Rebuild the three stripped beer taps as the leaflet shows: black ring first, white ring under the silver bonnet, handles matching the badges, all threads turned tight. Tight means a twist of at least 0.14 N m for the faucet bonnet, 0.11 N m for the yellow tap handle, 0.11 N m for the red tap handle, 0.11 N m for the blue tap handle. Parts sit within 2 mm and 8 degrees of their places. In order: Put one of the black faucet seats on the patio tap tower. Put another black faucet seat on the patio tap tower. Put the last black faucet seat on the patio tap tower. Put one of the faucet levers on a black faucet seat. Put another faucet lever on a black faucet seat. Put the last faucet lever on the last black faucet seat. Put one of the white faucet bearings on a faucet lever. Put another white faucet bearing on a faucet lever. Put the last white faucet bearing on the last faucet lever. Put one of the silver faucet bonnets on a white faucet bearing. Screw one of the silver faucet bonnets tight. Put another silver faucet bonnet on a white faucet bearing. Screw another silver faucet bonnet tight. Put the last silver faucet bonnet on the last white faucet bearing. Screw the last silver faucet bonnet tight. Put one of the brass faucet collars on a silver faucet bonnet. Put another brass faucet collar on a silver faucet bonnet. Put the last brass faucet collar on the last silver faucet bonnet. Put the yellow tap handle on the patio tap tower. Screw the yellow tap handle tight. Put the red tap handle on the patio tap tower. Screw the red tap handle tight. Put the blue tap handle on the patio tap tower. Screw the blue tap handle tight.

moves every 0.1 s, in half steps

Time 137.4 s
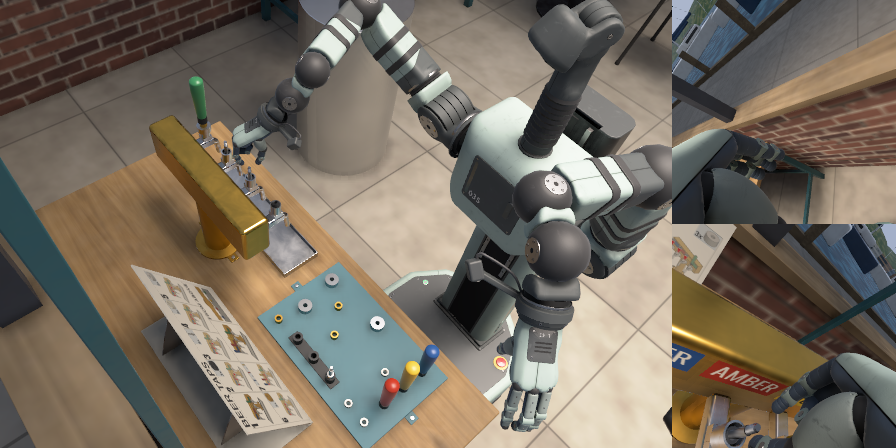C555 R469735458501600499401501487012t513522605i513557606m505537562r492534555e526673517 L569675312500600500509500600080t513510603i518411604m503411605r489410602e624641376

R560498454500480500500
R575512441500476500500e497492488
R582522436500474500500
R583526434500472500500
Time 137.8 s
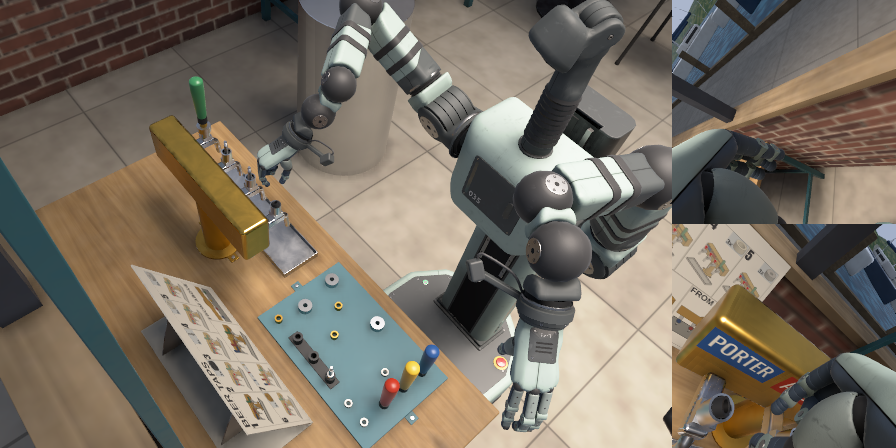C555 R485739445501600499405501469011t513523605i513556606m505537562r492534555e526671514 L569675312500600500509500600080t513510603i518411604m503411605r489410602e624642376

R582526433500472500500
R578530431498470499500
R573532427498470499500
R567534421498470499500
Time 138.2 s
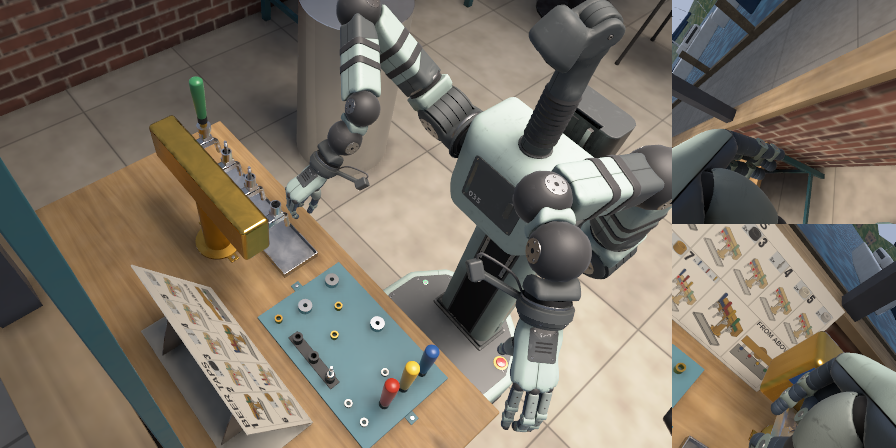C555 R501746429501600499414501449011t513523605i513556606m505537562r492534555e525665503 L569675312500600500509500600080t513510603i518411604m503411605r489410602e624642376

R560536418500470500500e478494416
R551540414500470500500
R541542411499470497500
R533544409498470499500
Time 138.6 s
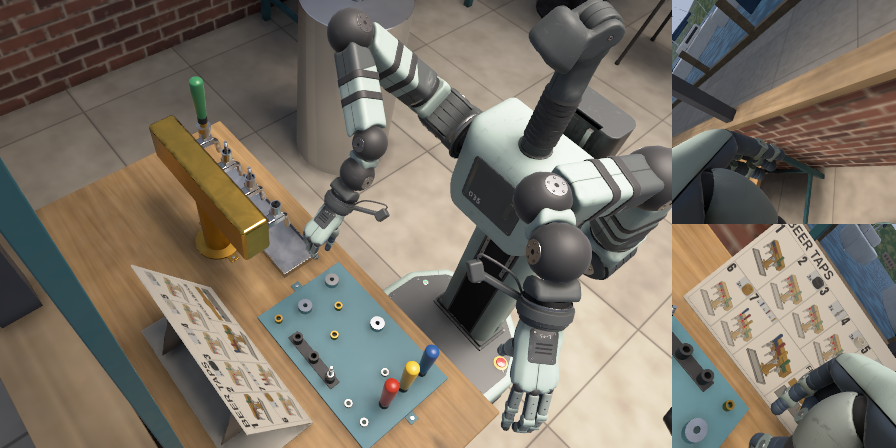C555 R511755409502600500428501431011t513523605i513556606m505537562r492534555e520665484 L569676311500600500509500600080t513510603i518411604m503411605r489410602e623642376

R525544408499472502500
R520546408500472500500
R517546406498472499500
R514546407498472499500
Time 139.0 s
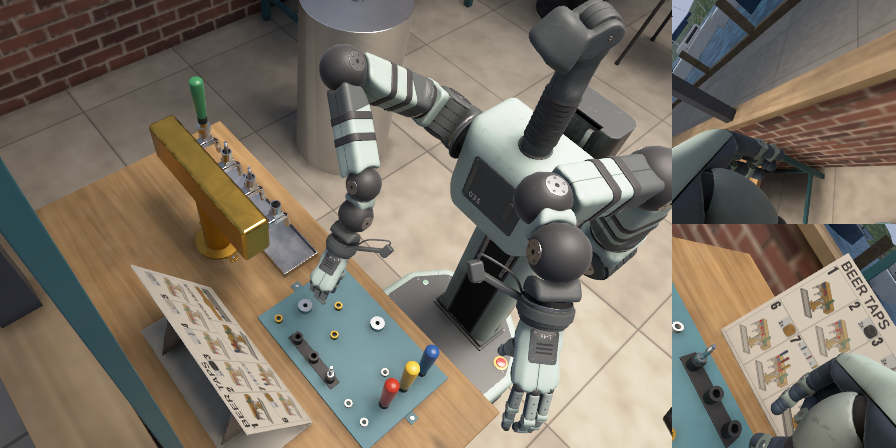C555 R515765388502600500444501417011t513523605i513556606m505537562r492534555e517672464 L569675311500600500509500600080t513510603i518411604m503411605r489410602e624642377

R512546406500472500500
R514546407499472502500e497556428
R515548409497472501500
R512552421498476499500
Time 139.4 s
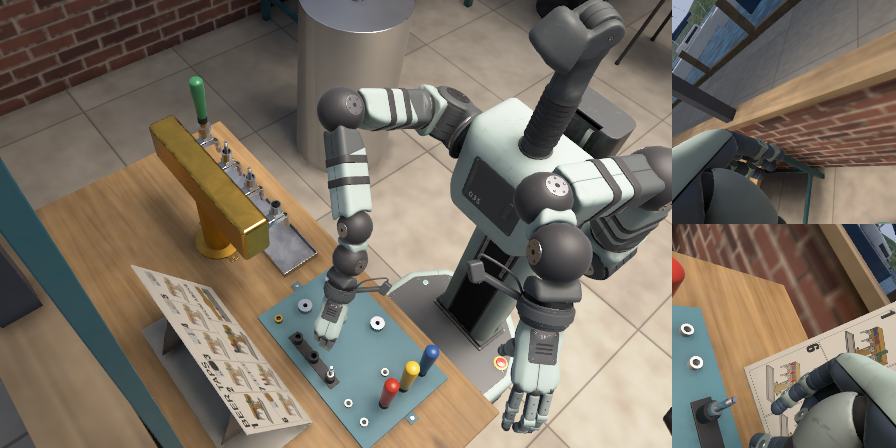C555 R517776368501600500463501407011t513523605i513556606m505537562r492534555e517683448 L569676311500600500509500600080t513510603i518411604m503411605r489410602e624642377

R508554437498480499500
R506546465
R503532488499496502500
R502514501
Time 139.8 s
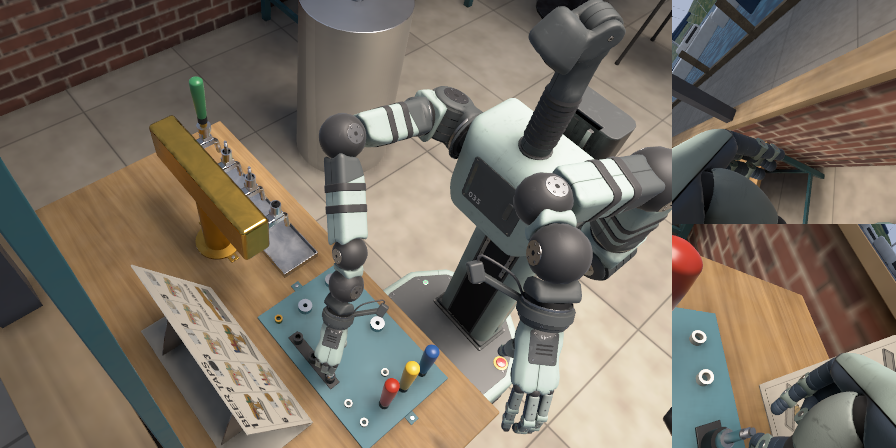C555 R518785361501600500470500404011t513523605i513556606m505537562r492534555e518692440 L569676311500600500509500600080t513510603i518411604m503411605r489410602e624642377

R501502503
hold
hold
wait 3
R498500504
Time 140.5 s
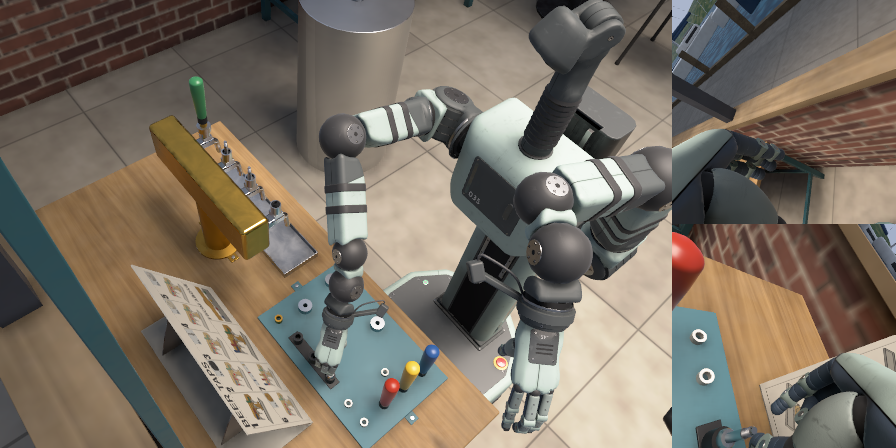C555 R517785361501600500470500405011t513523605i513556606m505537562r492534555e518693439 L569676311500600500509500600080t513510603i518411604m503411605r489410602e624642377

hold
hold
hold
R503510504
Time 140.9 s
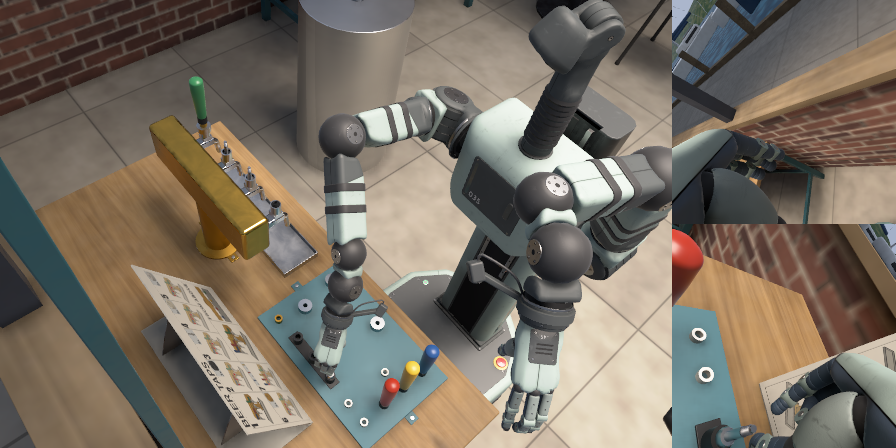C555 R517786361501600500470500405011t513523605i513556606m505537562r492534555e518693440 L569675311500600500509500600080t513510603i518411604m503411605r489410602e624642377

R505524504
R503544504
R501554503
R501546503
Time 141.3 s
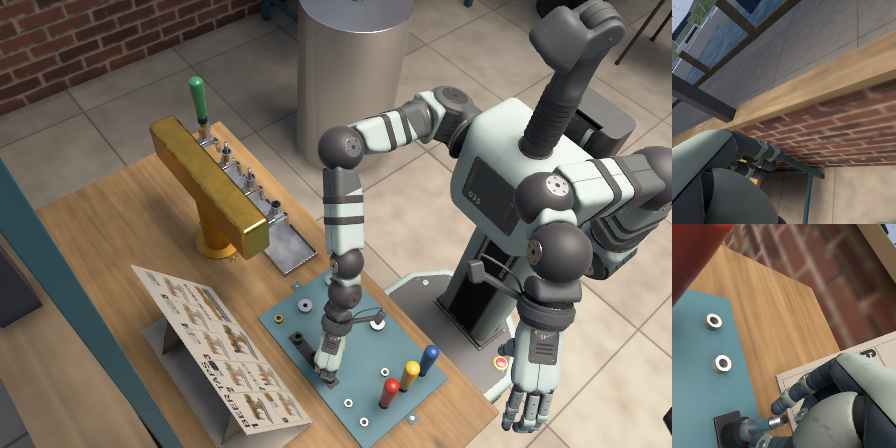C555 R517796362501600500470500405011t513523605i513556606m505537562r492534555e518699438 L569676311500600500509500600080t513510603i518411604m503411605r489410602e624642377

R501530503
hold
R502502501
hold
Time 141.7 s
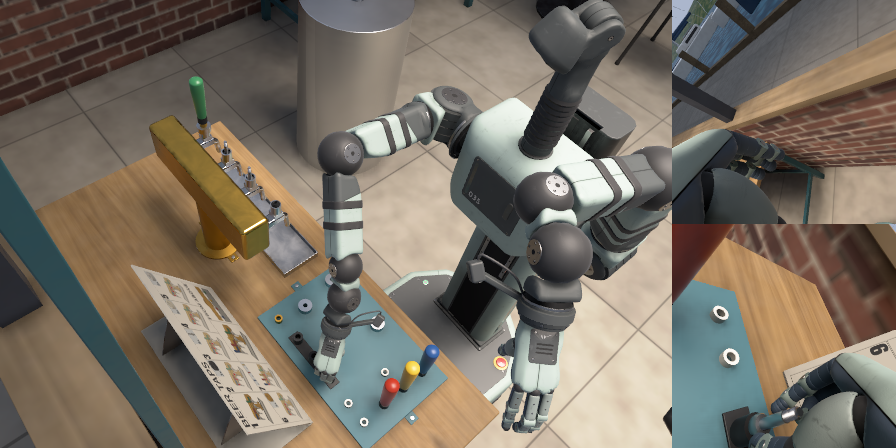C555 R517798362501600500470500405011t513523605i513556606m505537562r492534555e518702437 L569675311500600500509500600080t513510603i518411604m503411605r489410602e624642377

Rt499503500i500494500
R501498503t499504500i500493500
Rt500505500i501492499
Rt500505500i501492499
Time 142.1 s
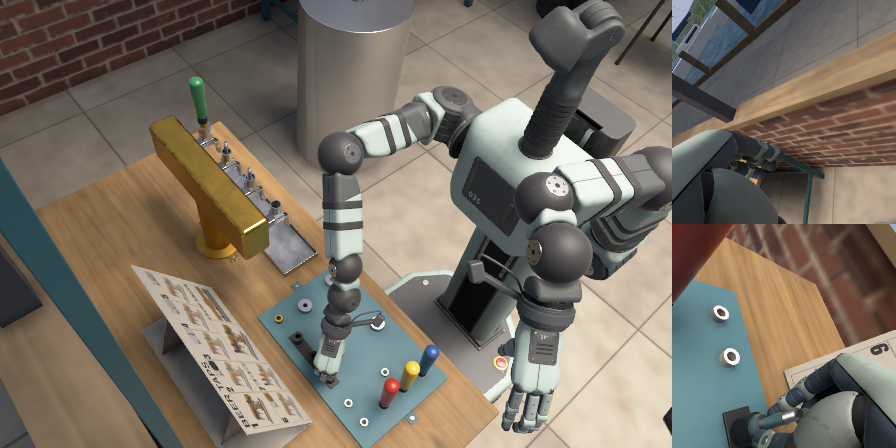C555 R517799362501600500470500405003t513527605i513549606m505537562r492534555e518702437 L569676311500600500509500600080t513510603i518411604m503411605r489410602e624642377

Rt500505500i501494500
Rt500505500i500499500
Rt501504499i501496498
Rt501507497i502491496m500500497r500500498
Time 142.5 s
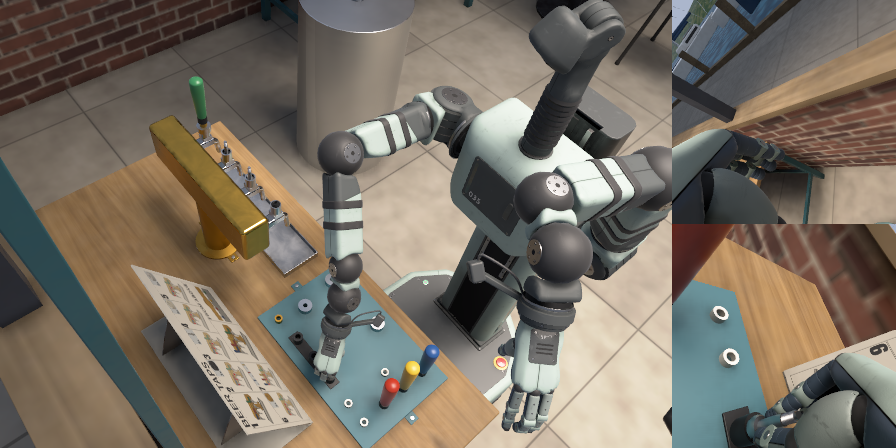C555 R517798362501600500470500405000t513528605i514546606m505537562r492534555e518702437 L569675311500600500509500600080t513510603i518411604m503411605r489410602e624642377

R501502503t501508497i501491496
R501504503t501510497i501493497r500500497
R503506504t501510497i501495497m500500497
Ri501495497r500500498
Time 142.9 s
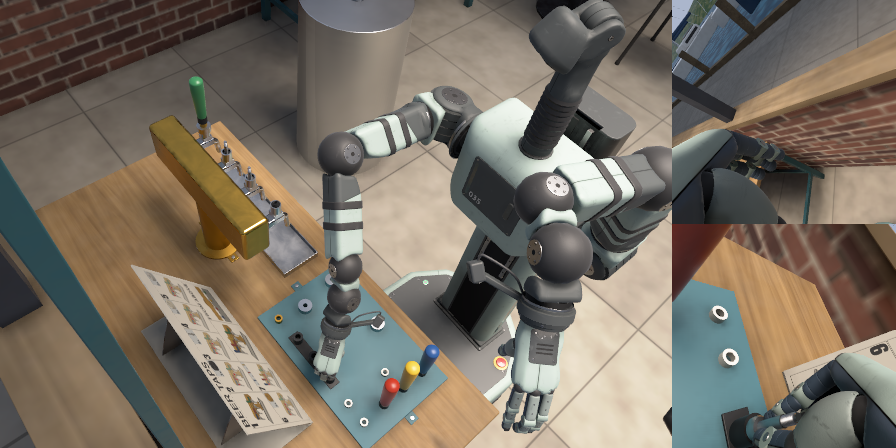C555 R517799361500600500470500405000t513528605i514544606m505537558r492534552e518702437 L569675311500600500509500600080t513510603i518411604m503411605r489410602e624642377

hold
R503504504t501509497i501495497m500500497r500500498
hold
R503502504t501504499i501496499m500500499
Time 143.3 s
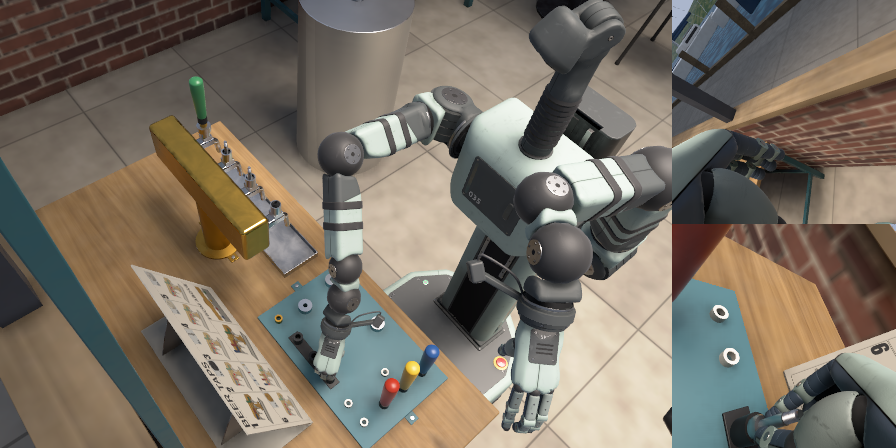C555 R517799362501600500470500405000t513529604i514546606m505537555r492534550e518702436 L569675311500600500509500600080t513510603i518411604m503411605r489410602e624642377

R503498504500498500500t500499500i500499500m500500502r500500501
R503496504t500498500m500500502
R501498503500500500500i500499500
R502498501t500499500
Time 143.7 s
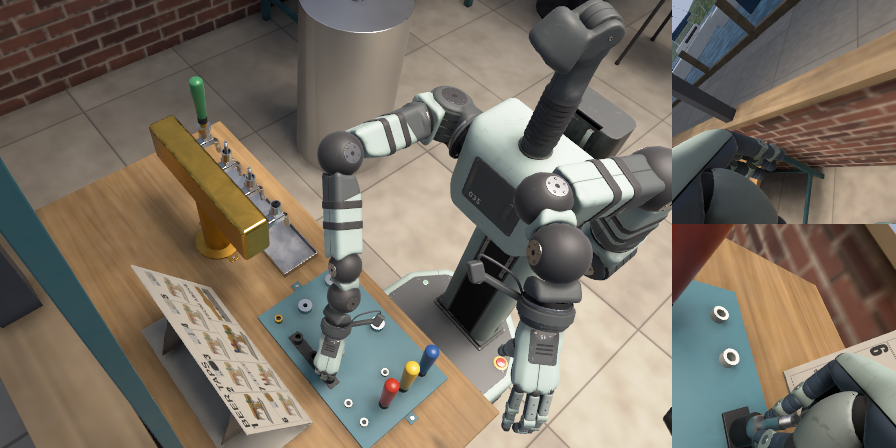C555 R517798362501600500471500404003t512526604i514546606m505537557r492534551e518702437 L569676311500600500509500600080t513510603i518411604m503411605r489410602e624642377

Rt500499500i500502500
R504498502t500495500i499505500
Rt500493500i498512498m500500503r500500502
Rt500505500i500496499m500500505r500500504
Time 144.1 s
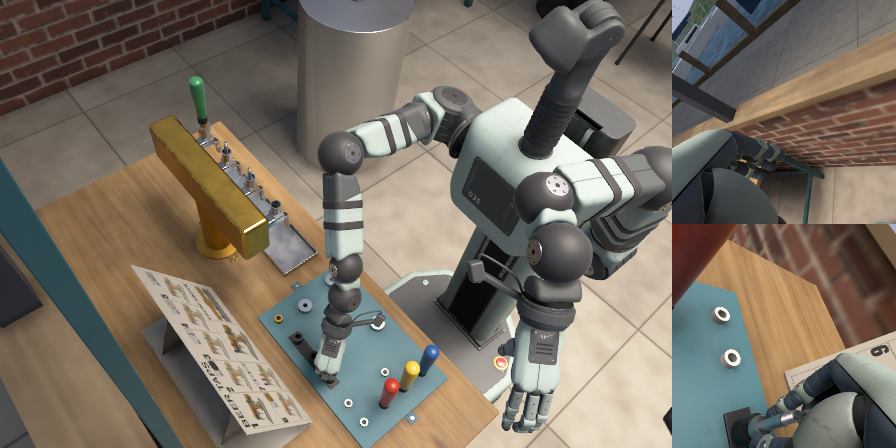C555 R518798362501600500471500404010t512521605i513551606m505537559r492534552e518702437 L569675311500600500509500600080t513510603i518411604m503411605r489410602e624642377

Rt500507500i501494499
Ri500497499
Rt500506500i500500499m500500501
R501502503t500504499i501493498
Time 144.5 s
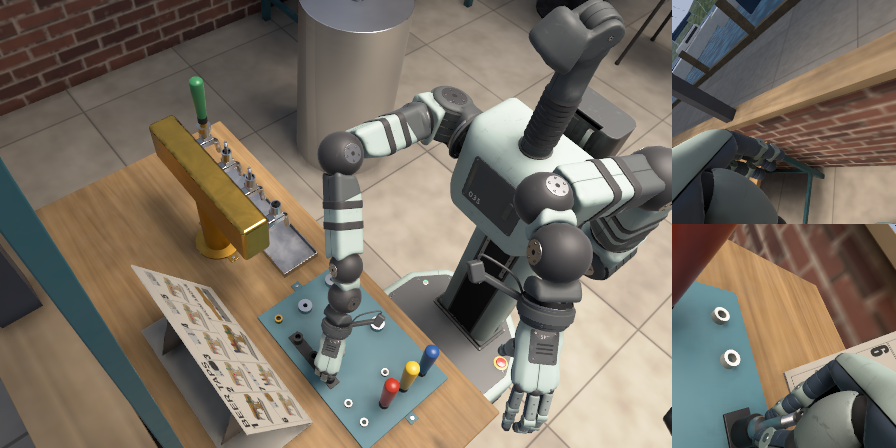C555 R518798361501600500471500404001t512528605i513546606m505537562r492534555e518702437 L569675311500600500509500600080t513510603i518411604m503411605r489410602e624642377

R501504503t501508497i502488496m500500498r500500498
R501504503t501509497i502488496m500500497
Rt502510497r500500497
Ri502491497m500500497
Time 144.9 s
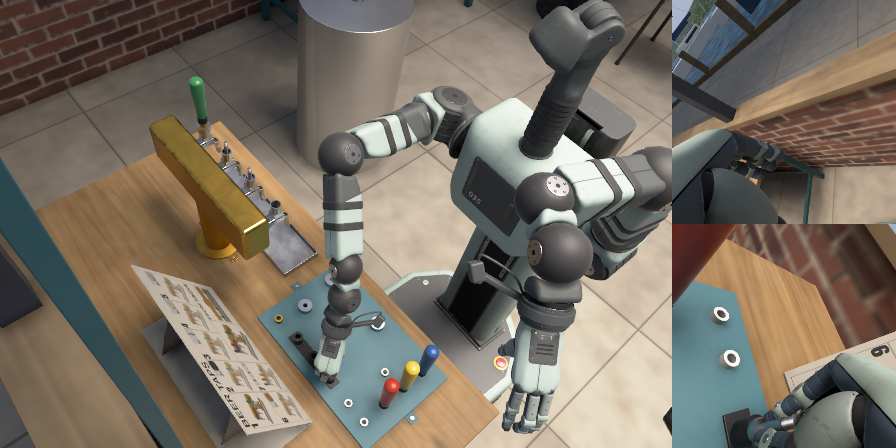C555 R518799361501600500471500404001t512527605i514543605m505537559r492534553e518702436 L569676311500600500509500600080t513510603i518411604m503411605r489410602e624642377

R502504505r500500498
hold
R503500504m500500497r500500498
R503496504
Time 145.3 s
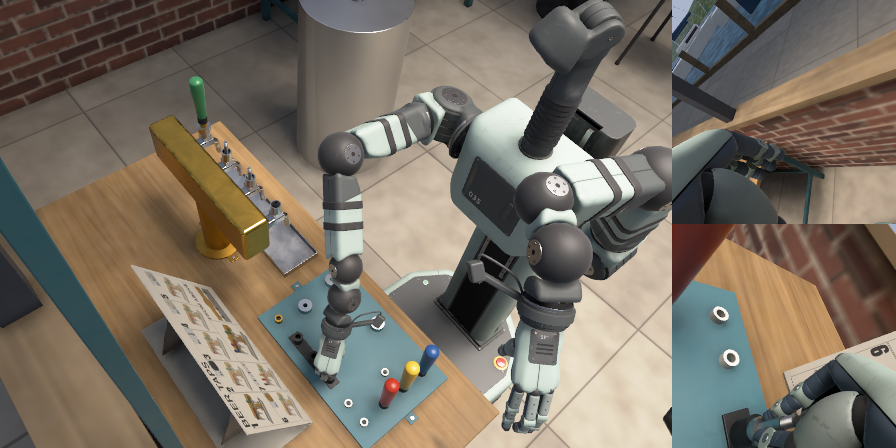C555 R517798361501600500470500404001t513527605i515543606m505537556r492534551e518702436 L569676311500600500509500600080t513510603i518411604m503411605r489410602e624642377

R503484504i500492497r500500498
R503468504m500500498r500500498
R498446513e492466521
R494422526e488448539
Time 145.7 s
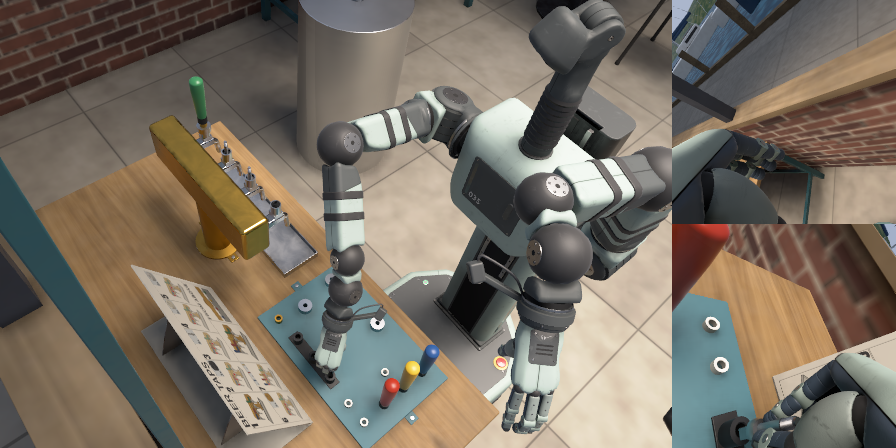C555 R517790363501600500471500404001t513526605i514543605m505537554r492534548e517697439 L569676311500600500509500600080t513510603i518411604m503411605r489410602e624641377

R484414546m500501498r500501499
R478422567
R475432583
R476436586
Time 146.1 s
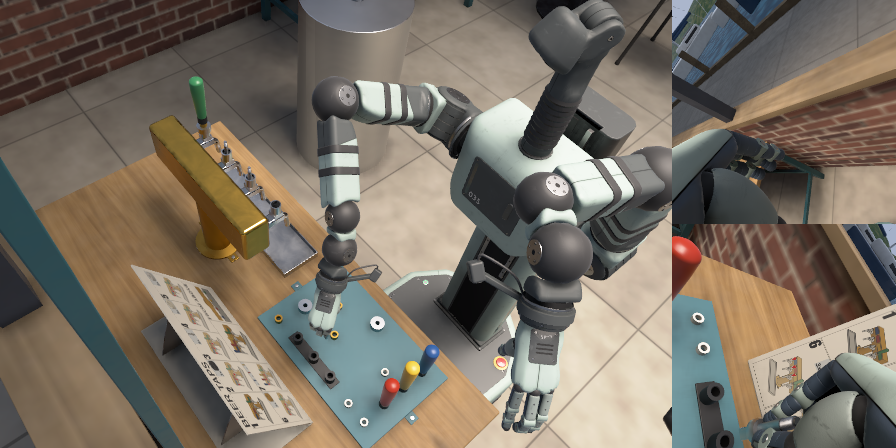C555 R513773378501600499471500404002t513526605i514543605m505538552r492535548e514683454 L569675311500600500509500600080t513510603i518411604m503411605r489410602e624642377

R476436586i501493498r499501499
R474436585
R474436585e502474601
R476436586e507480608
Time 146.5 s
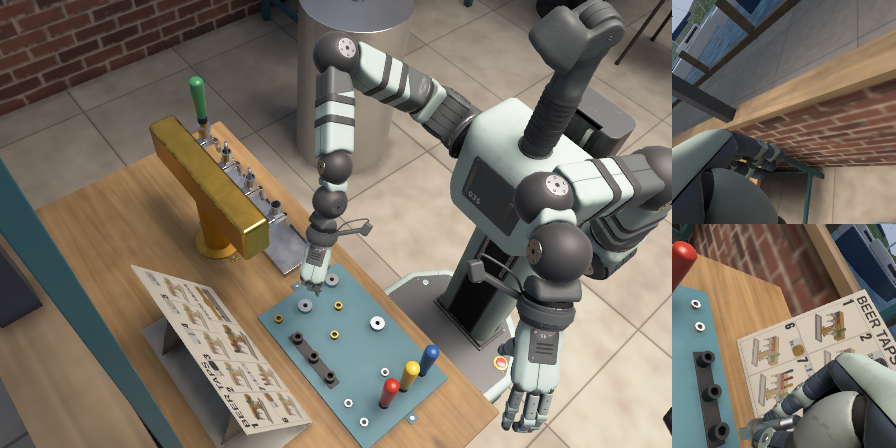C555 R508759396501600499471499404002t513526605i514543606m505538552r491536547e514674477 L569675311500600500509500600080t513510603i518411604m503411605r489410602e624642377

R476436586
R474436585
R475436583
R473438583
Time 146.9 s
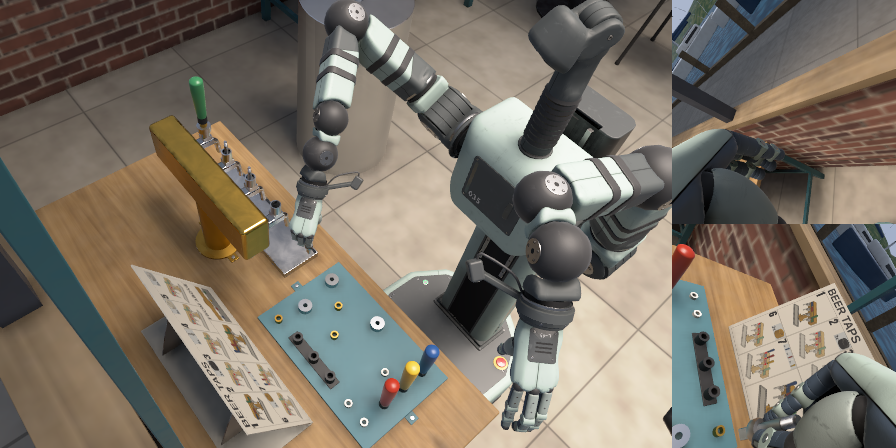C555 R503747413501600498471499404002t513526605i514543606m505538552r491536547e519672501 L569675312500600500509500600080t513510603i518411604m503411605r489410602e624642377

R466442584
R454448582e523526571
R442456574e509542555
R435468564e496546536
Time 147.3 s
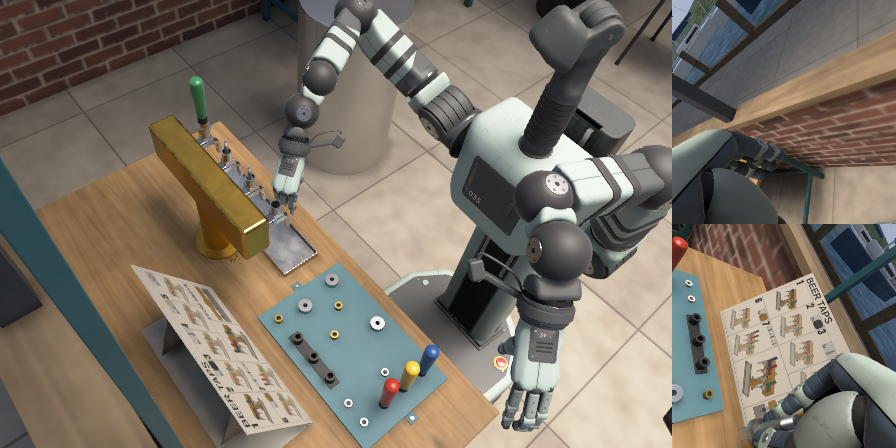C555 R491735432501600498471498404002t513526605i514543606m505538552r491536547e524678518 L569675312500600500509500600080t513510603i518411604m503411605r489410602e623642376

R443480548e495528515
R461490530e498508504
R480492515e499500497
R493494505502502501500
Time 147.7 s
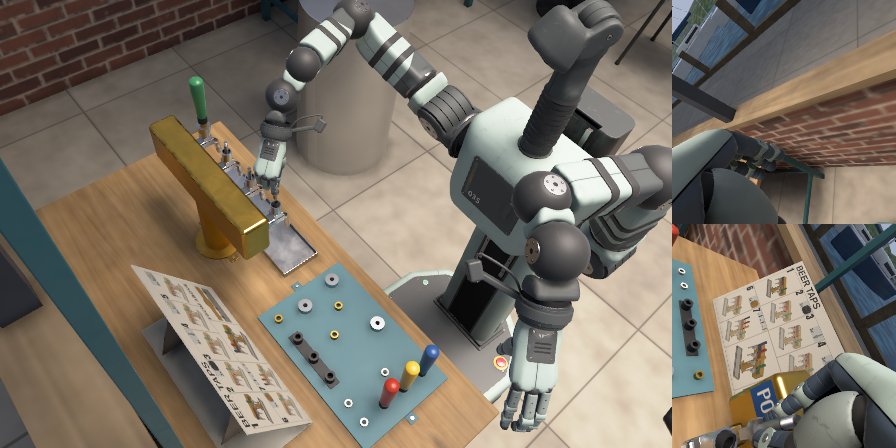C555 R483734439501600498471499404002t513526605i514543606m505538552r491536547e524682521 L569676312500600500509500600080t513510603i518411604m503411605r489410602e624642376

R502498501
hold
hold
hold
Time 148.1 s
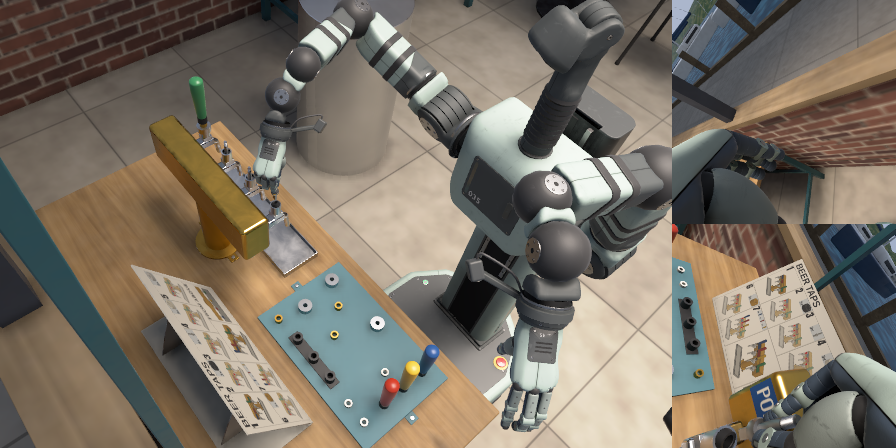C555 R483734439501600499471499404002t513526605i514543606m505538552r491536547e524682521 L569675312500600500509500600080t513510603i518411604m503411605r489410602e623642377

hold
R505498498
Rt502512496r500501500
hold
hold
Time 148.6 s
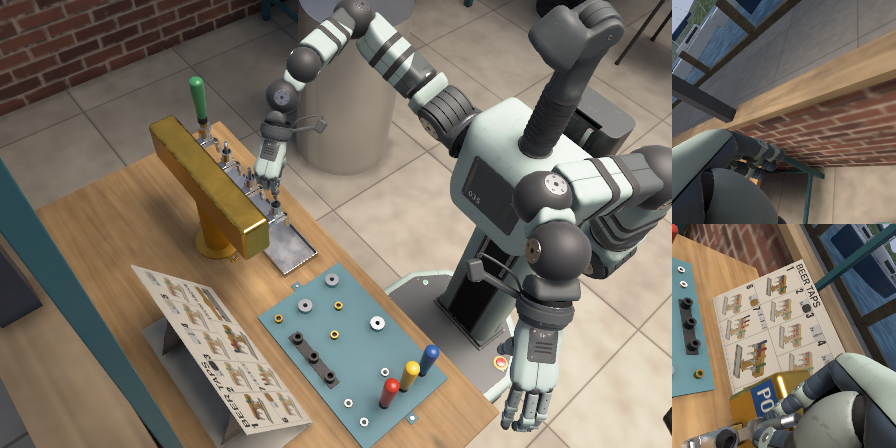C555 R483734438501600499471499404001t513527605i514544606m505538552r491536547e524682521 L569675312500600500509500600080t513510603i518411604m503411605r489410602e623642377

R503504499
R502512501
R504522502
R504528502
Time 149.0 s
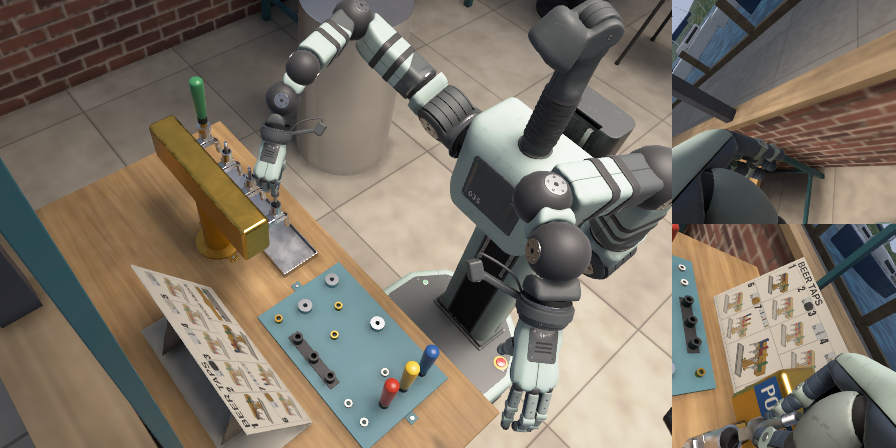C555 R483737439501600499471500404001t513528604i514544606m505538552r491536547e523683521 L569675312500600500509500600080t513510603i518411604m503411605r489410602e623642377

R504524502
R503522504
hold
Rt500509498i502490496
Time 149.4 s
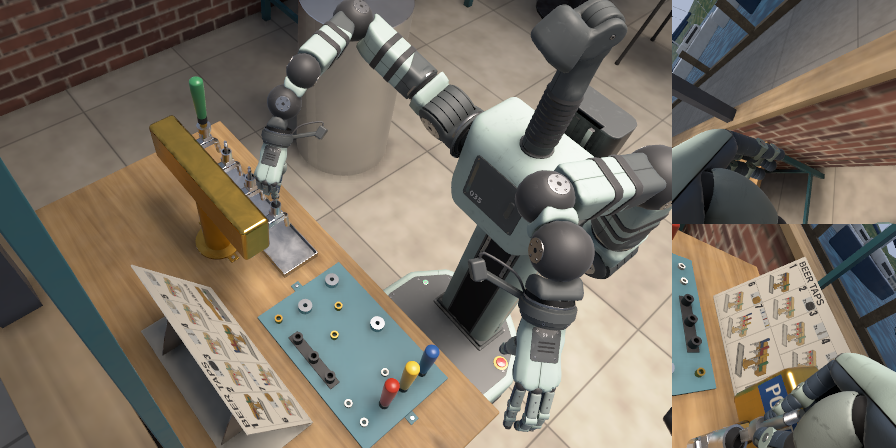C555 R483738438500600498471498404001t513528604i514544606m505538552r491536547e523684521 L570675312500600500509500600080t513510603i518411604m503411605r489410602e623642376

hold
hold
hold
R504524506
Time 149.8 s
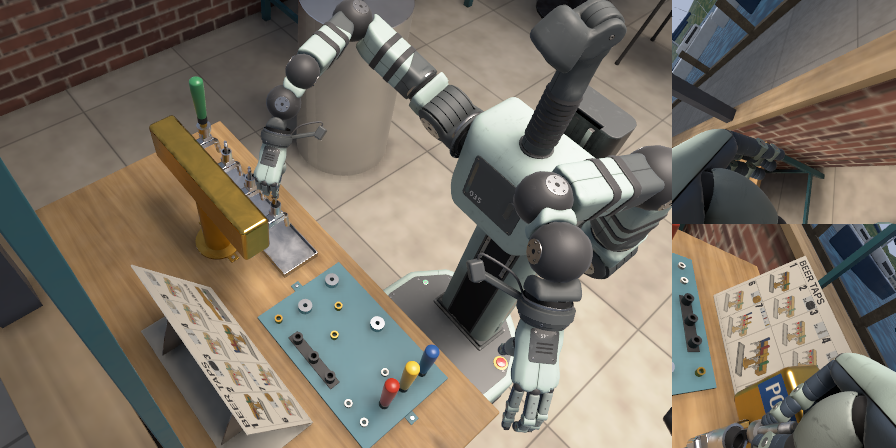C555 R483739439501600499471499404003t511524605i515540604m505538552r491536547e523684521 L569676312500600500509500600080t513510603i518411604m503411605r489410602e623642376

R502518505
R505504504
R505502503
R504504500
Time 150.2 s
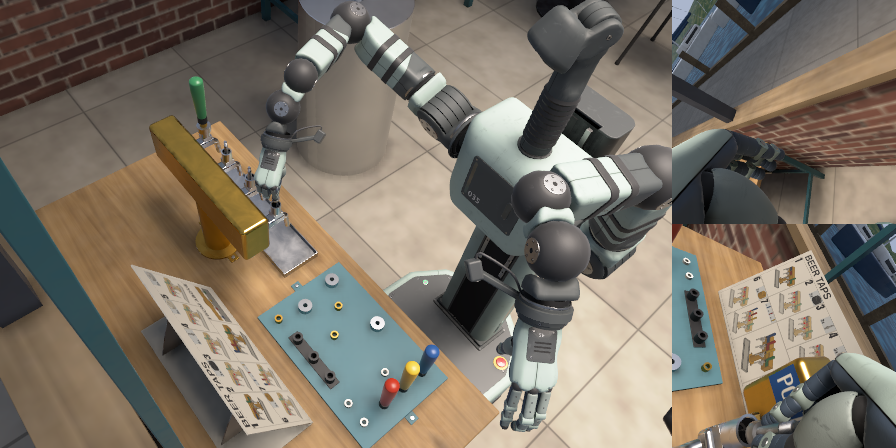C555 R483743440501600499471499404003t511524605i515540604m505538552r491536547e523686522 L569675312500600500509500600080t513510603i518411604m503411605r489410602e623642377

R503506499
R503506499
R503506499
R503506499
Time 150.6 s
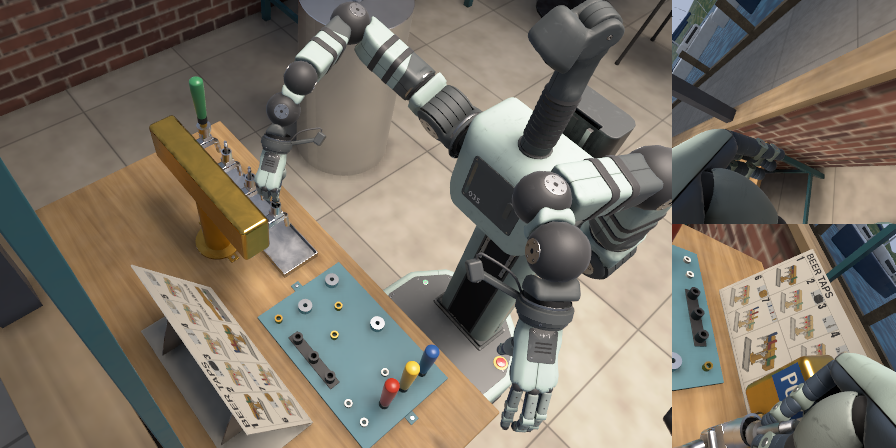C555 R483744439501600499471499404003t511524605i515540604m505538552r491536547e522687522 L569675312500600500509500600080t513510603i518411604m503411605r489410602e623642376

R504498502
hold
hold
hold
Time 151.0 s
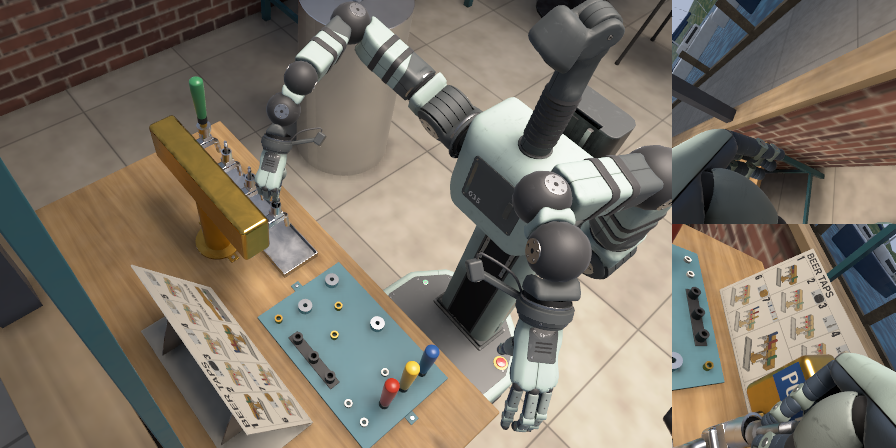C555 R483744440501600499471500404003t511524605i515540604m505538552r491536547e522687522 L569675312500600500509500600080t513510603i518411604m503411605r489410602e623642376

hold
hold
R504492497
R503490495
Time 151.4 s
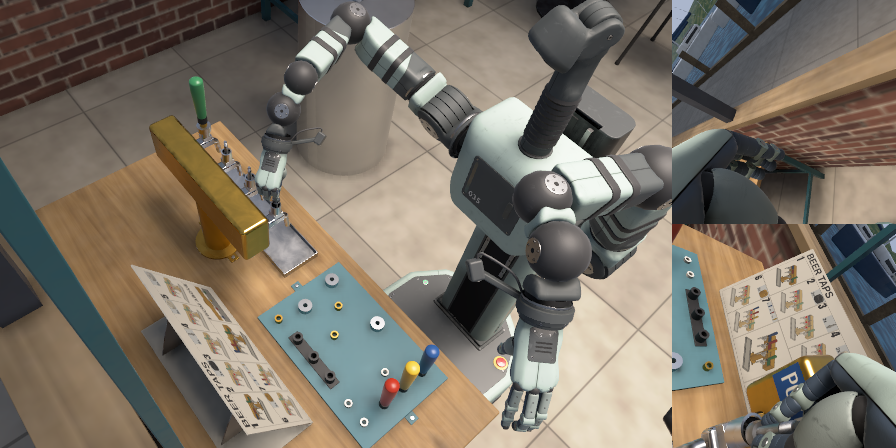C555 R483744439501600499471499404003t511524605i515540604m505538552r491536547e522687522 L569675312500600500509500600080t513510603i518411604m503411605r489410602e623642377

R504492495t503514496
hold
hold
hold
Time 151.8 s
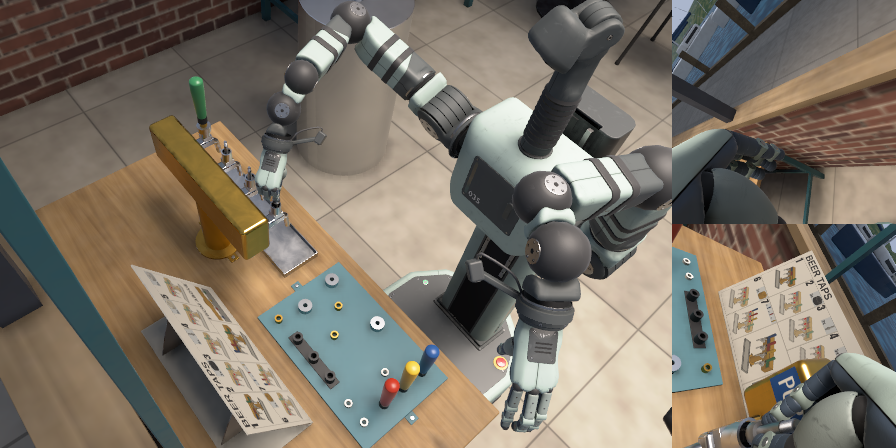C555 R484743439501600499471499404002t511524605i515540605m505538552r491536547e523686522 L569675312500600500509500600080t513510603i518411604m503411605r489410602e623642377

R503500499
R503502499
R503504499
R503506499
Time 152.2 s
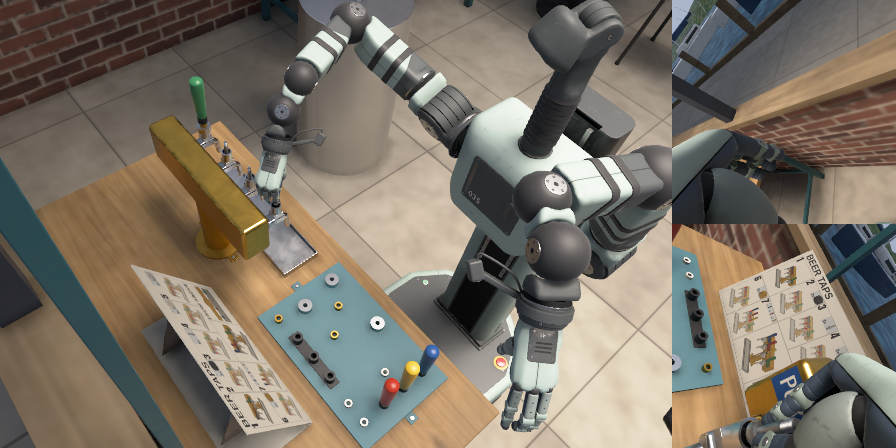C555 R483744439501600499471499404002t511524605i515540605m505538552r491536547e522686522 L569675312500600500509500600080t513510603i518411604m503411605r489410602e623642377

R502506501
R504506502
R504508500
R503508499
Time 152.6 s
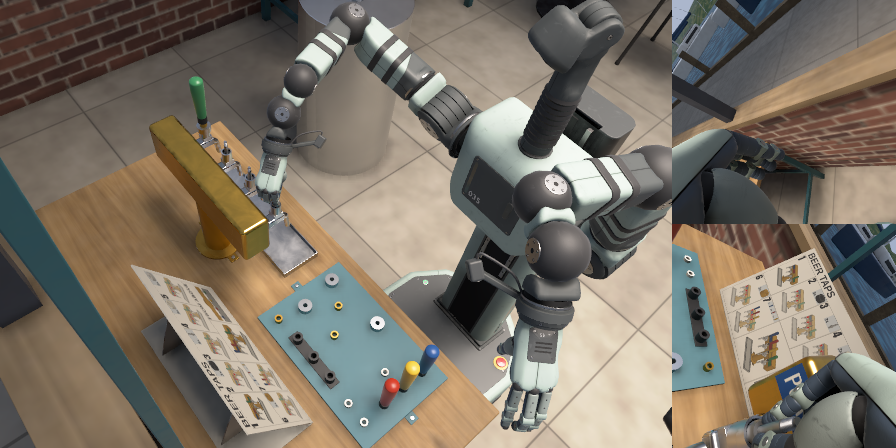C555 R483746439501600499471499404002t511525605i515541605m505538552r491536547e522687522 L569675312500600500509500600080t513510603i518411604m503411605r489410602e623642377

R502508501
R502506501
hold
hold
hold
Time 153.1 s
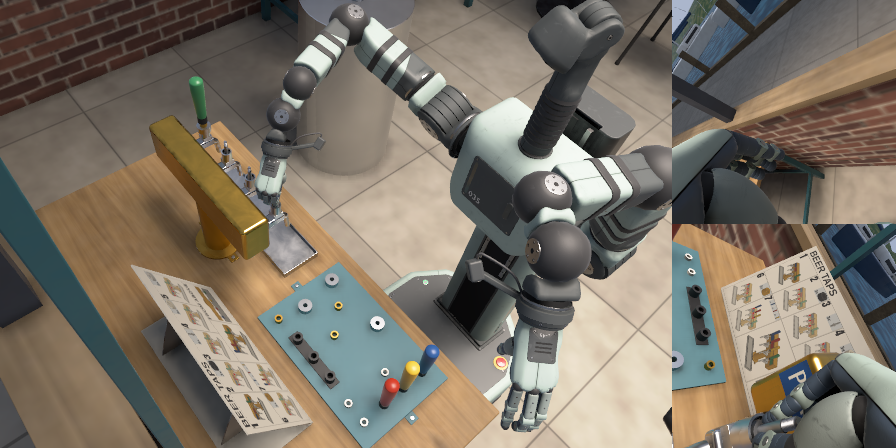C555 R483747439501600499470499404002t511525605i515541605m505538552r491536547e522687522 L569675312500600500509500600080t513510603i518411604m503411605r489410602e623642377

Rt501506499i500496499
R504498500500498500500t500499500i500500501
hold
Rt500499500i501500500
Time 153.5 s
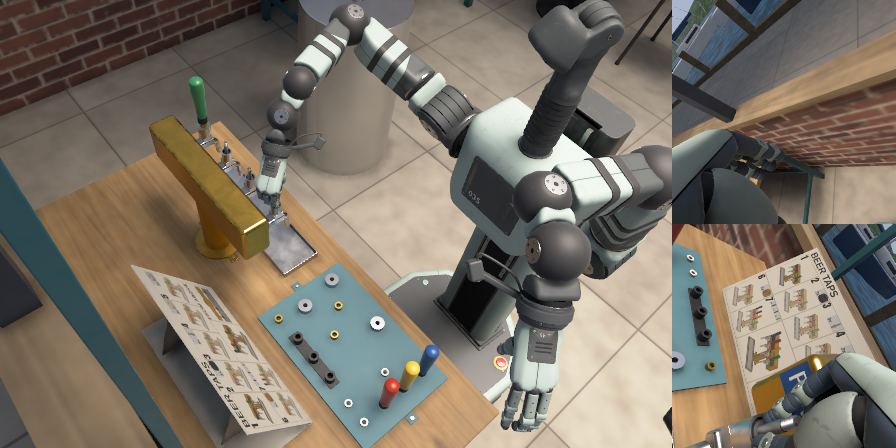C555 R483747439501600499471499404004t511524605i515543605m505538552r491536547e522687522 L569675312500600500509500600080t513510603i518411604m503411605r489410602e623642377

Rt500499500i500501500
hold
R502492501t500496500i499504501
R502482501t501494500i498511501m500499504r500499504
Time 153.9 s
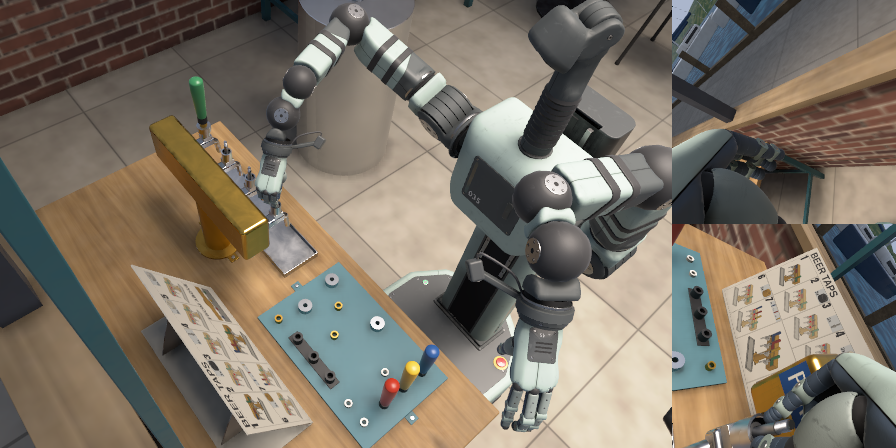C555 R483746439501600499471500404008t511521605i514546606m505538552r491536547e522687522 L569675312500600500509500600080t513510603i518411604m503411605r489410602e623642377

R504466502499502502500t501492500i498515500m500499507
R505456503t502495499i499511499m500499507r500499504
R505462503500500500500t501498499i499505499m500500504r500499504
R503476504t501501500m500500502r501499504e499498497
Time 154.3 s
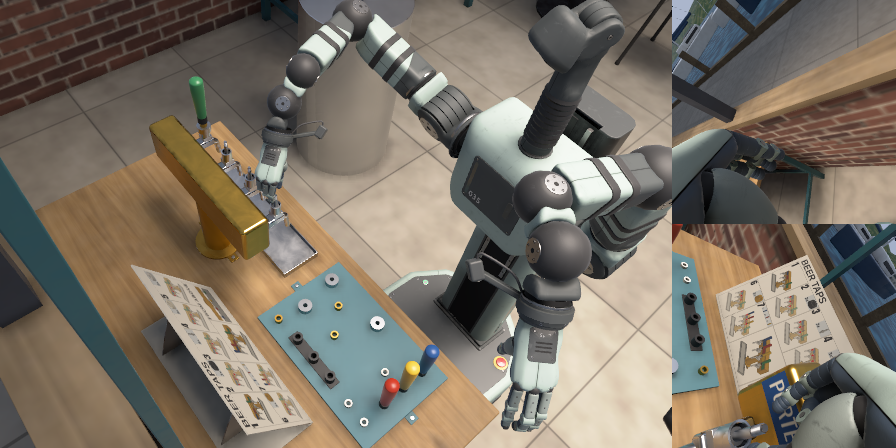C555 R484738439501600499471499404019t513516604i513558605m505537560r491535552e523685522 L569675312500600500509500600080t513510603i518411604m503411605r489410602e623642377

R504488502t500502500m500500502r501499504
R502496501t500503500
Rt500503500m500500502
Rt500504500
R504496500
